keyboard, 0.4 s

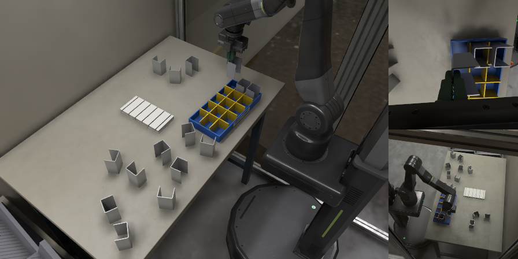R 152 799 1076, 0 100 0, 81 0 -59, 2. Base. Camera 960, 0 75 66, 100 0 0

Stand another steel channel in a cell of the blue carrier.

> d4 f4 w2 e2 x2
